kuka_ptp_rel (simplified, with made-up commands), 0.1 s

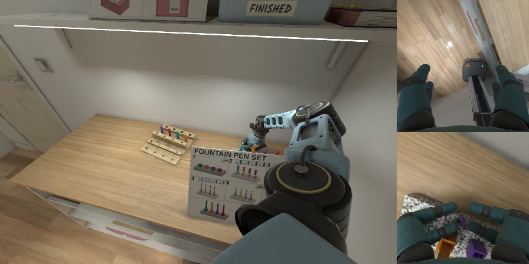R joints 65 86 -114 57 -59 41 -96, 308 -701 28, 13 -9 -99, -57 -82 0, 15, tips 19 -16 109, 19 16 109, -19 15 109, -19 -16 109. L joints 116 42 -100 86 -71 99 -47, 509 213 387, 0 0 -100, 0 -100 0, 112, tips 19 66 131, 19 -66 131, -19 -66 131, -19 66 131. Torso joints 771. Base. Head -46 41. Camera 112 -62 679, 52 -54 -66, -72 -70 0

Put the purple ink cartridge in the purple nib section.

R: PTP_REL {A1 -0.45, A2 -0.43, A3 -0.07, A4 -0.53, A5 0.76, A6 -0.23, A7 -0.46}
